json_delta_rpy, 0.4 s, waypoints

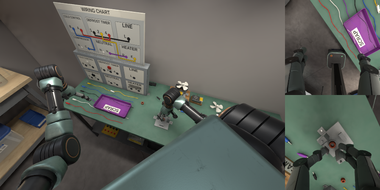R 347 -354 923, 0 0 -100, -5 100 0, 30, tips 0 -25 146, 12 23 146, -12 22 146. L 619 116 1079, 0 0 -100, 0 -100 0, 126, tips 0 75 145, 12 -74 147, -12 -74 147. Base. Camera 119 -40 1621, 53 -31 -79, -51 -86 0

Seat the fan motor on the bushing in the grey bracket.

{"right": {"position": {"x": 19.0, "y": -41.1, "z": 42.2}, "rotation": {"roll": 0.6, "pitch": 1.8, "yaw": -20.4}, "grip": 0.58, "thumb": {"thumb_x": 0.0, "thumb_y": -21.5, "thumb_z": 0.1}, "index": {"index_x": 0.0, "index_y": 22.2, "index_z": 0.1}, "middle": {"middle_x": 0.0, "middle_y": 22.5, "middle_z": 0.1}}, "left": {"position": {"x": -0.1, "y": 0.0, "z": 0.0}, "rotation": {"roll": -0.1, "pitch": 0.0, "yaw": 0.0}}, "base": {"forward": -0.3, "left": -0.1, "turn_left": 0.0}}
